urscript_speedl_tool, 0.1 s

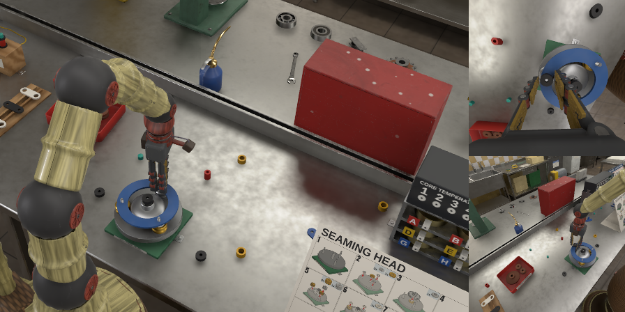R -130 1347 1149, -1 100 0, -24 0 -97, 37. Base. Camera 1467, 4 73 68, 100 -5 0

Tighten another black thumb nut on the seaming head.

speedl(in_tool([0.000, 0.000, 0.000, 0.00, 0.00, 0.00]), a=5)
rq_move(218)
set_base([0.000, 0.000, 0.00])
